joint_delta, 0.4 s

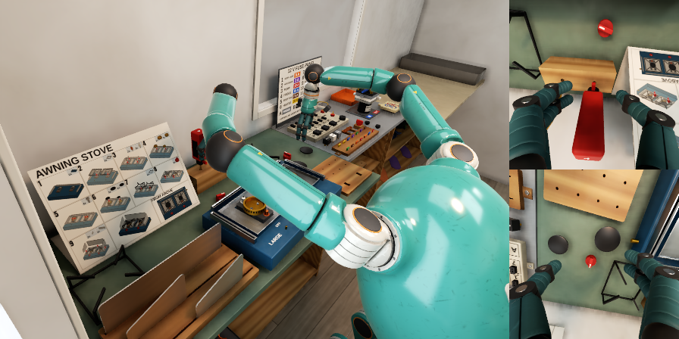R joints 138 61 -102 69 -65 87 98, 628 -226 154, 1 0 -100, -43 90 0, 93, tips 0 -58 146, 12 52 147, -12 53 147. L joints 134 56 -93 70 -83 79 144, 693 185 168, 31 4 -95, -20 98 -2, 63, tips 0 41 146, 12 -39 147, -12 -39 147. Torso joints 346. Base. Camera -137 725 752, 62 -56 -55, -64 -76 5

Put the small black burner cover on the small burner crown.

R417513494400478461402482t500512500i500492500m500491500 L498499501497502501498501t500500500i500499500m500499500 B500500500
